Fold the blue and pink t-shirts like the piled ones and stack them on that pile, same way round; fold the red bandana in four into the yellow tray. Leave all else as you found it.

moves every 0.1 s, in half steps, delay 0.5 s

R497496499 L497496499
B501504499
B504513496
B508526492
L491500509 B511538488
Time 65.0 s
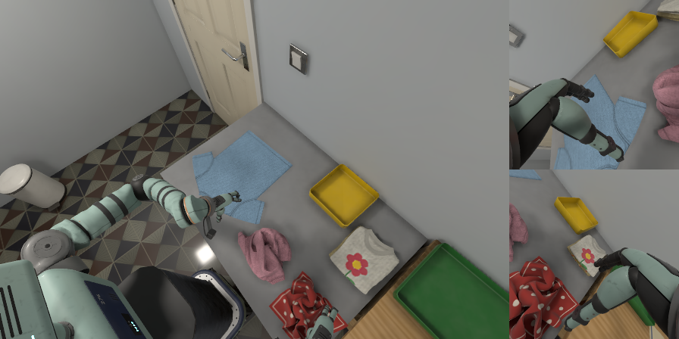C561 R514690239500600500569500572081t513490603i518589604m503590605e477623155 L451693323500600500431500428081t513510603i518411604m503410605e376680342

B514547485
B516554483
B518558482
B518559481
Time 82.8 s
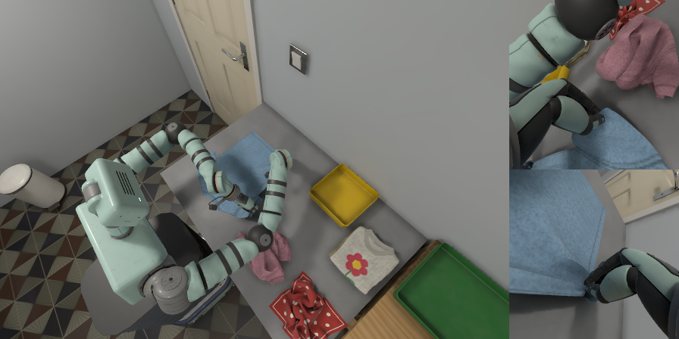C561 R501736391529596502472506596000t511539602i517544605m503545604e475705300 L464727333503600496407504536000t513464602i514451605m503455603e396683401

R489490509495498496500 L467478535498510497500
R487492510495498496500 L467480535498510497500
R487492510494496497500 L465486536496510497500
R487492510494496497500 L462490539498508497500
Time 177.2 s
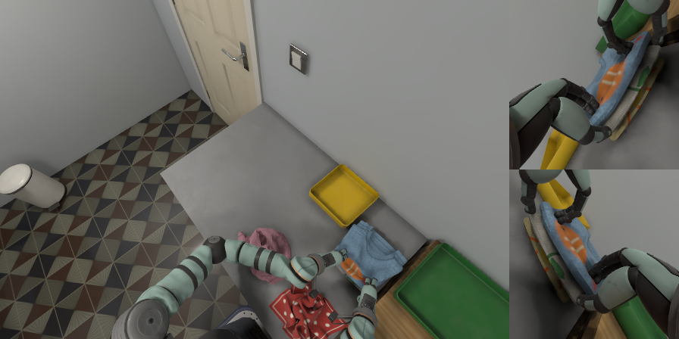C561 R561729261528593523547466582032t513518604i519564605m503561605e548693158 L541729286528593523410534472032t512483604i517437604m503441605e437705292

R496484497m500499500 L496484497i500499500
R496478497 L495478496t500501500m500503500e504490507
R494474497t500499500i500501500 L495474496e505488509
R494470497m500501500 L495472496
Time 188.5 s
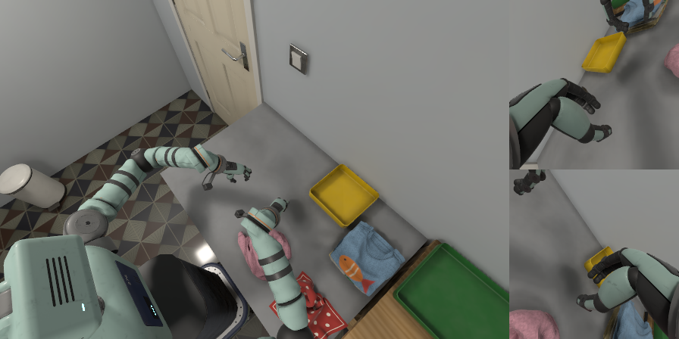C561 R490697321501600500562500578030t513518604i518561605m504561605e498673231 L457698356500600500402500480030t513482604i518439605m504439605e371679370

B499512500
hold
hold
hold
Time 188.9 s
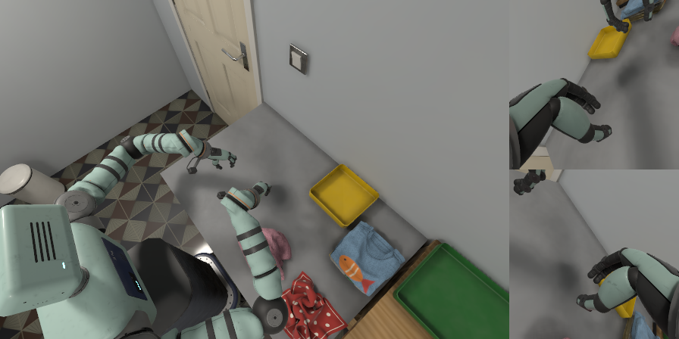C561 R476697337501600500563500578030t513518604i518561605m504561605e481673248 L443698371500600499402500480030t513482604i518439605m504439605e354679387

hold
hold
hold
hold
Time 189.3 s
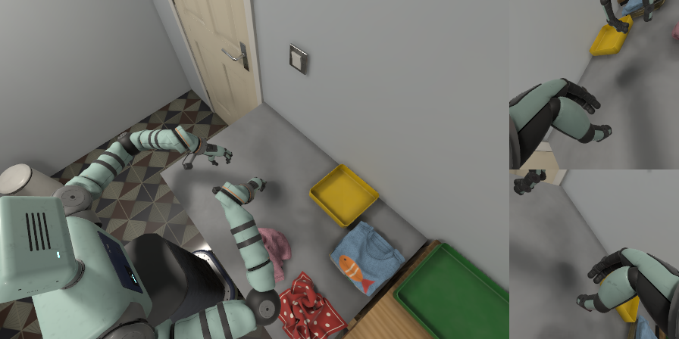C561 R474698339500600500563500578030t513518604i518561605m504561605e479673250 L441698373500600500402500480030t513482604i518439605m504439605e352679390

hold
R503500480500496500500 L501500481500502500500
R505502460500494500500t500499500i500501500 L503502464500504500500t500501500i500499500
R508504448500492500500 L503504452500504500500
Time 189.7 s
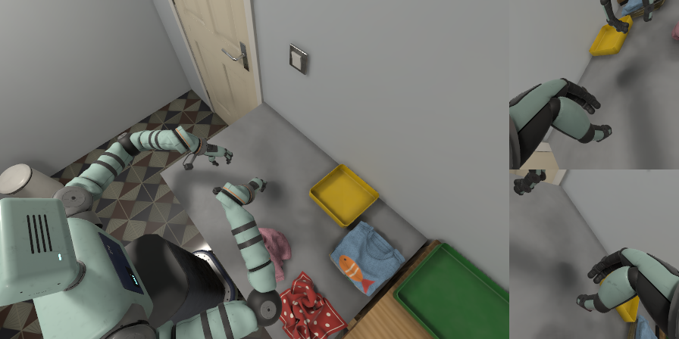C561 R474697339500600500562500578030t513518604i518561605m504561605e479673251 L441698373500600500402500480030t513482604i518439605m504439605e352679390

R509508442500490500500m500501500 L505506447500506500500m500499500
R511508437500490500500t500499500 L505508440500508500500t500501500
R512508431500488500500t500499500i500501500 L505508435500508500500t500501500i500499500
R513510424498486501500 L506508433500506500500t500501500
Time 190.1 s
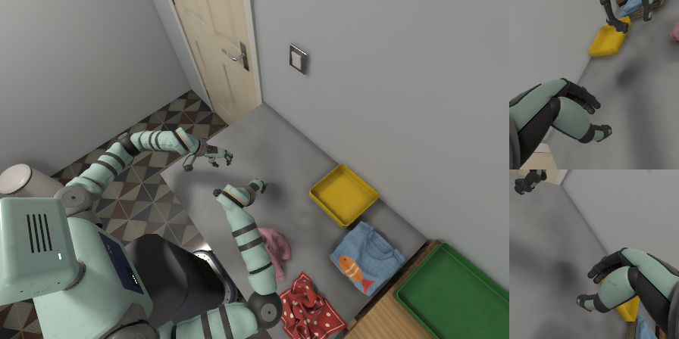C561 R475698335501600500561500579030t513518604i518561605m504561605e480673246 L442698370500600500402500482031t513482604i518439605m504439605e353680389

R514510422498486501500t500498500i500501500m500501500 L506510428500508500500t500502500i500499500m500499500
R514512419500486500500 L507512425500508500500t500501500i500499500
R513512417500486500500i500501500m500502500 L507510423500508500500t500502500i500499500m500498500e541518475
R514512414498486501500m500501500 L507510423500510500500t500501500i500499500m500499500
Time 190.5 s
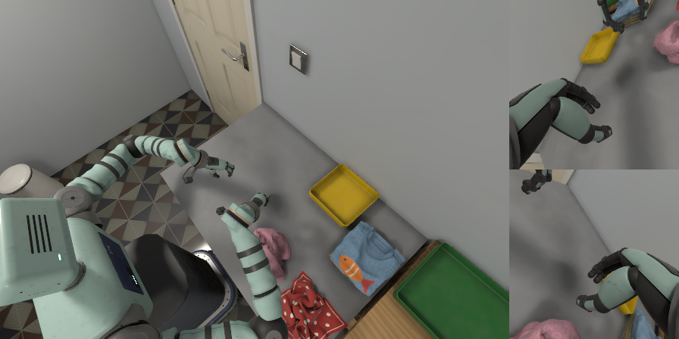C561 R477700321501600501554499584032t512517604i518562605m504562605e482675231 L443701357500600500401500487033t513483604i518438605m503438605e358681387

R515512416498486501500t500499500i500502500m500501500e475492406 L506512424500510500500t500501500i500499500m500499500
R513512420498486501500e471488411 L506512424500508500500t500501500i500499500
R512510423500488500500t500498500m500501500e468478417 L505510426500508500500i500499500m500499500
R513508424500488500500e465470424 L503508432499508498500t500501500i500499500
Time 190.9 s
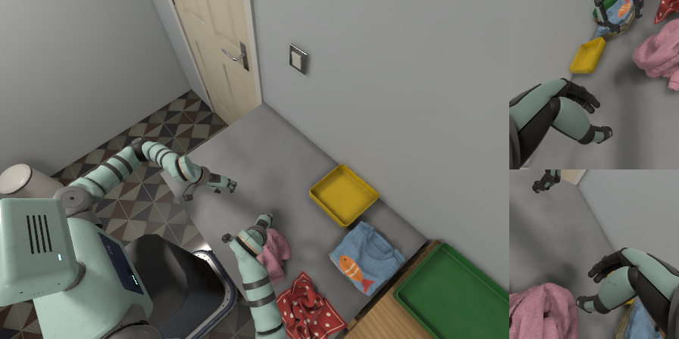C561 R480703306501600501546499589034t512516604i518563605m504563605e482676216 L444703343500600500400500491035t513484604i518437605m503437605e364683384

R511510430498488501500i500501500m500501500 L505508438499508498500t500501500i500499500m500499500
R509508438498488501500 L503508443500506500500
R507508443500490500500m500501500 L503508448498506501500t500501500i500499500m500499500
R507506450500492500500 L503506455498506501500
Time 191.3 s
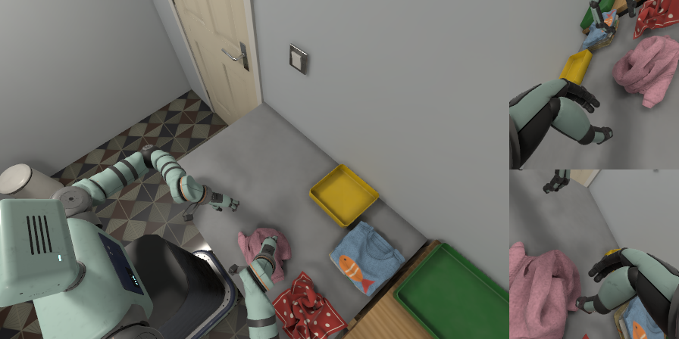C561 R483706288500600501536499593037t512515604i518564605m503564605e476673195 L446706326500600501400500498037t512485604i518436605m503436605e373686378

R505504460498494501500 L500504463500504500500
R504500477498496501500 L500500479
R499498494
hold
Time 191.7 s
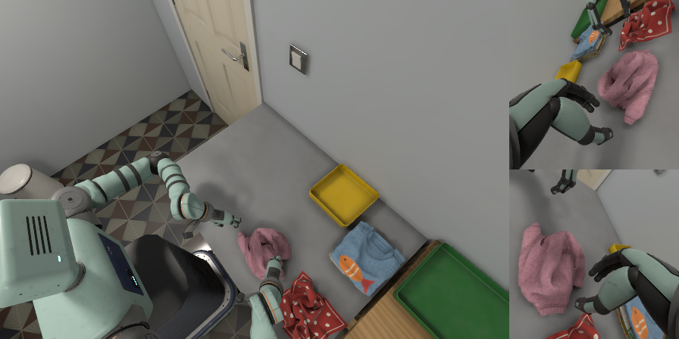C561 R486709271500600501527499596039t512514604i518565605m503565605e466663176 L448709311500600500400500504039t512486604i518435605m503435605e383688370

hold
hold
hold
hold
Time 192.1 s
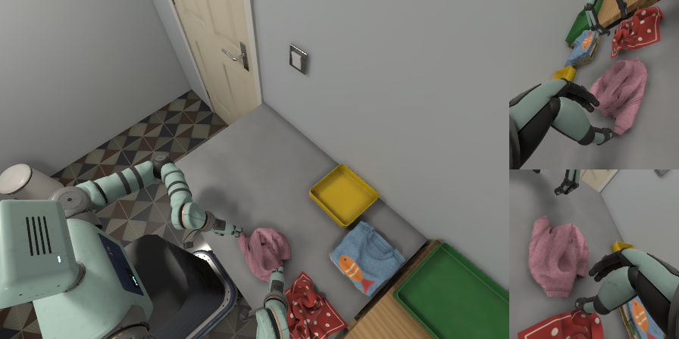C561 R487710266500600500523500597039t512514604i518565605m503566605e463659173 L448710306499600501400499506040t512486604i518435605m503434605e385688367

L496496500
R497496499
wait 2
L499506503499498498500t500501500i500499500m500499500
L502514503499494498500t500502500
L505518504500492500500m500499500
L506520503500490500500t500502500i500498500m500498500
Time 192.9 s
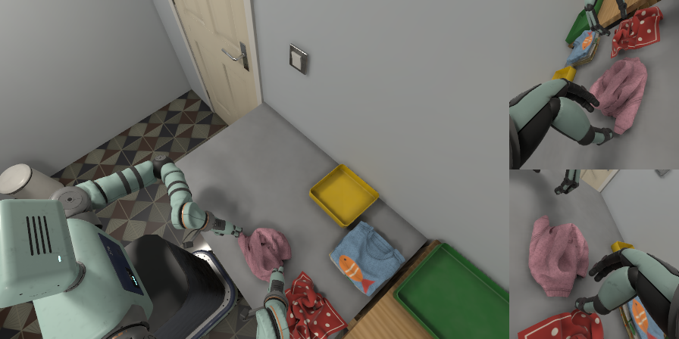C561 R487710266500600500523500597039t512514604i518565605m503566605e463659173 L448710306500600500400500506040t512486604i518435605m503434605e385688367

L506524503500488500500
L506526506500488500500t500502500i500498500m500498500
L506528506500488500500
L505532504500488500500t501502500i500498500m500498500
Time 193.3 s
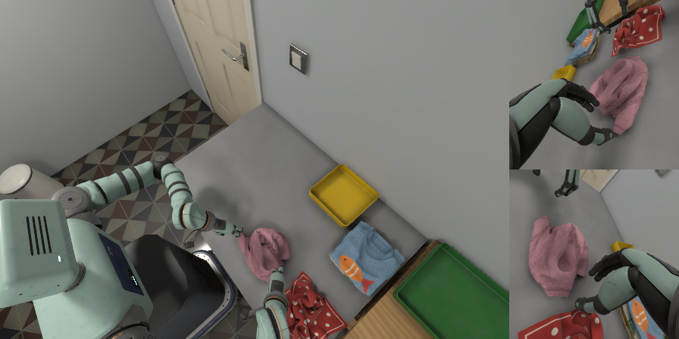C561 R487710266500600500523500597039t512514604i518565605m503566605e463659173 L449712307500600500400500503041t512487604i518434605m503434605e385690366

L505534504502486499500
L505534504502486499500t500502500i500498500m500498500
L502534503499486498500t500502500
L501532502499490498500
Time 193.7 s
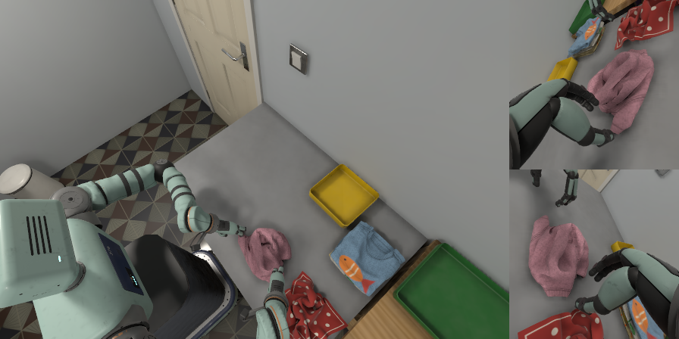C561 R487710266500600500523500597039t512514604i518565605m503566605e463659173 L451718307500600500400500496044t512489604i518432605m503432605e384693365

L499532503500494500500
L499530503
L499528503
L499526503
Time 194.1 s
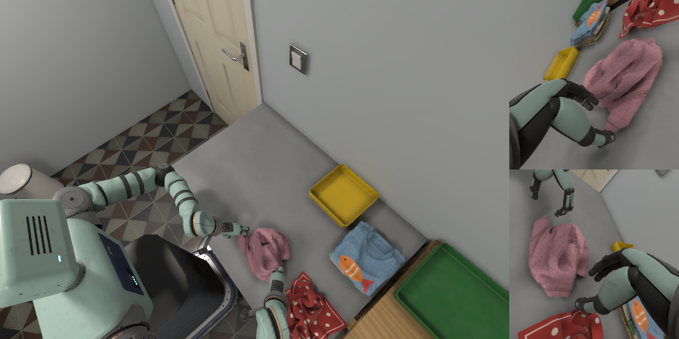C561 R487710266500600500523500597039t512514604i518565605m503566605e463659173 L452727309499600500401500484049t513491604i518430605m503430605e383698362

L498522501
L498516501
L498508501
hold
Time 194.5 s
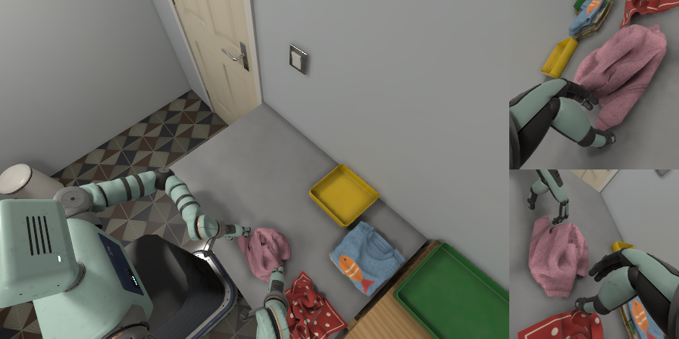C561 R487710266500600500523500597039t512514604i518565605m503566605e463659173 L453733309499600500402500480050t513492604i518430605m503430605e382700361

hold
Lt500497500i500502500m500503500
Lt500495500i500503500m500501500
Lt500498500i500502500m500502500
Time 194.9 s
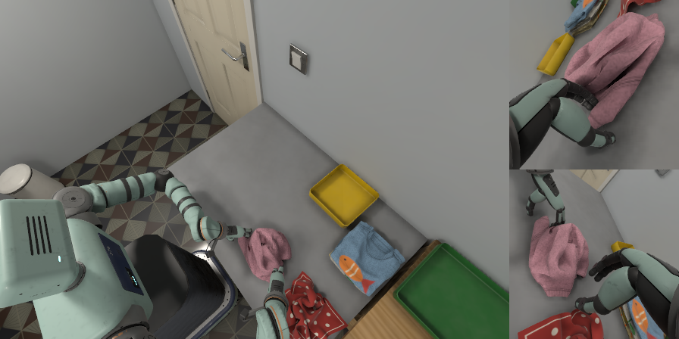C561 R487710266500600500523500597039t512514604i518565605m503566605e463659173 L453739309500600500402500480050t513492604i518430605m503429605e380702360

Lt500496500i500503500
Lt500498500m500503500
Lt500497500m500501500
Lt500491499i500506500m500503499
Lt500499500i500501500m500501500
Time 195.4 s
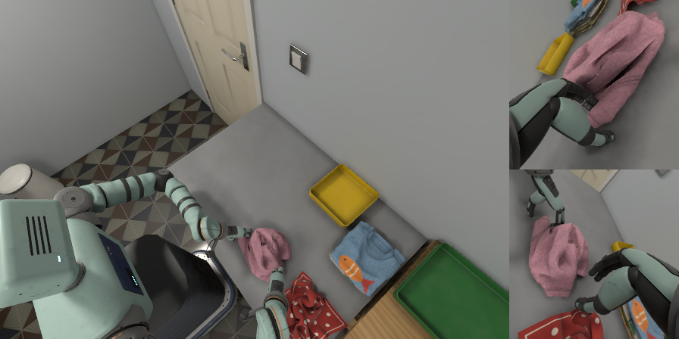C561 R487710266500600500523500597039t512514604i518565605m503566605e463659173 L453739309500600500402500480046t513489604i518431605m503431605e380703360

Lt500494500i500505500m500503500
Lt500501500i500502500m500501500
Lt500498500
Lt500492499i500505500m500503500
Lt501489498i500507499m500504499
Lt501482495i500512497m500507498
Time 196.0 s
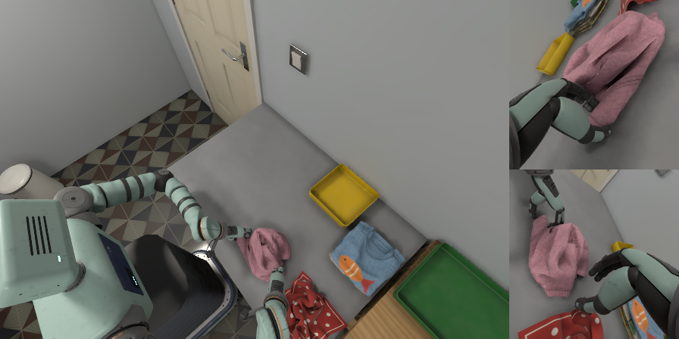C561 R487710266500600500523500597039t512514604i518565605m503566605e463659173 L453739309500600500402500480034t513482604i518437605m503435605e380703360

Lt502479493i499516496m500509498
Lt502483493m500508498
Lt501488496i500509498m500507499
Lt501490496i500509497m500505499
Lt501489496i500510497m500505500
Lt501488495i500512496m500504500
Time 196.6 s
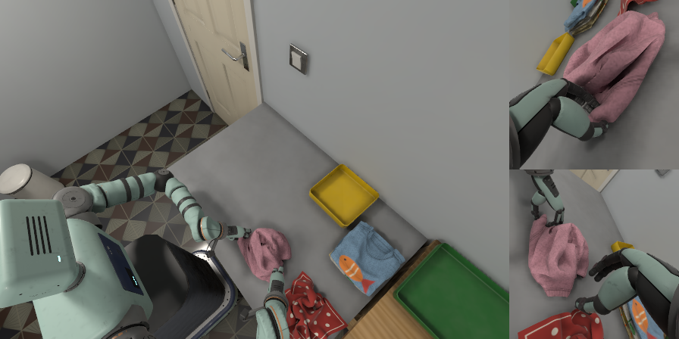C561 R487710266500600500523500597039t512514604i518565605m503566605e463659173 L453739309500600500402500480013t514469601i518446603m503441604e380703360

Lt501487494i500513495m500504499
Lt501486493i499515494m500504499
Lt501486493m500504499
Li499516494
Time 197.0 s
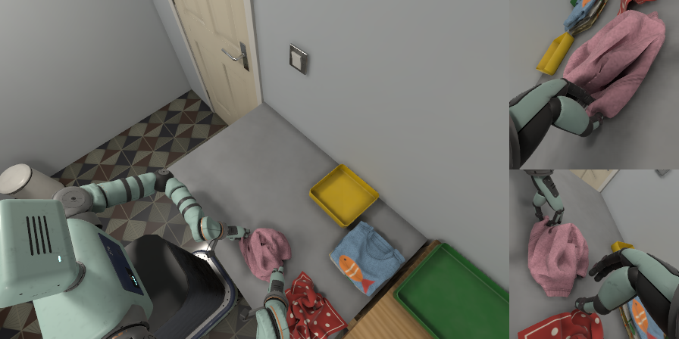C561 R487710266500600500523500597039t512514604i518565605m503566605e463659173 L453739309500600500402500480000t514461600i517450603m503449602e380703360

Lt502485493
Lm501503499
Lt501484492i498517493m501503499
Li497517493m500504499
hold
